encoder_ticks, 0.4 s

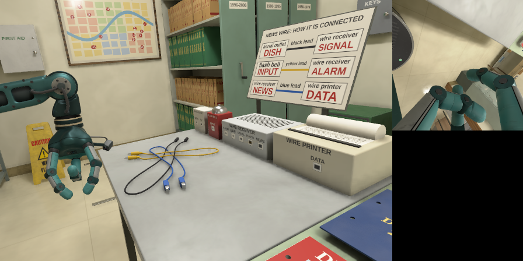R joints -4 -11 107 -3 -98 95, 303 -86 53, -4 -68 -73, 0 -74 68, 31, tips 0 30 106, 22 13 153, -14 8 153. Torso joints 785. Base. Camera 374 -624 298, 36 89 -27, 91 -39 -8
1997,1918,3270,2019,935,3133,31,0,30,106,22,13,153,-14,8,153,785,0,0,2048

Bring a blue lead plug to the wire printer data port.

1996,1915,3274,2019,936,3134,30,0,30,106,22,12,152,-14,7,152,785,29,-1,1989
